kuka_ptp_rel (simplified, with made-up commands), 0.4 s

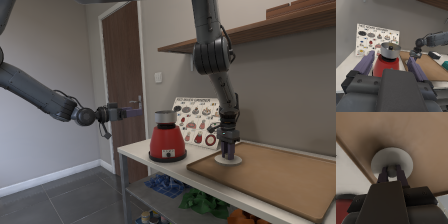R joints -7 4 22 67 -13 -61 48, 307 -394 30, 0 0 -100, -85 -53 0, 26. L joints -24 17 -23 87 -29 30 -10, 301 18 252, 60 -80 0, -80 -60 0, 94. Torso joints 753. Base. Camera -559 -178 365, 99 5 -14, 5 -100 -5

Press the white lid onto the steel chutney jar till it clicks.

R: PTP_REL {A1 -3.36, A2 -3.77, A3 1.48, A4 12.81, A5 0.94, A6 -8.58, A7 -1.82}
R: GRIP(20.2)
L: PTP_REL {A1 -0.01, A2 0.05, A3 0.04, A4 0.05, A5 -0.01, A6 -0.01, A7 0.03}
